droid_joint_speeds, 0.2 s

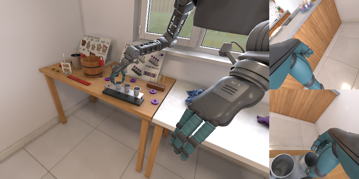R joints -21 29 -2 109 17 -48 15, 416 -343 119, 1 0 -100, 100 -1 1, 47, tips 15 16 125, 24 77 126, 6 78 126, -10 40 66. L joints 2 38 -5 126 27 -84 25, 480 297 337, 0 0 -100, -100 0 0, 96, tips 15 12 123, 21 -106 124, 4 -106 125, -13 -107 122. Torso joints 546. Base. Camera 694 394 562, -41 -73 -54, -89 46 6

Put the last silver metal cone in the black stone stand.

[-0.04, 0.08, 0.09, 0.27, 0.07, -0.23, 0.04, 0.52, 0.000, 0.000, 0.000, 0.000, 0.000, 0.000, 0.000, 0.000, 0.000, 0.000, 0.000, 0.000, 0.00, 0.00, 0.00, 0.00, 0.00, 0.00, 0.00, 0.00, 0.000, 0.000, 0.000, 0.000, 0.000, 0.000, 0.000, 0.000, 0.000, 0.000, 0.000, 0.000, 0.000, 0.000, 0.000, 0.00]
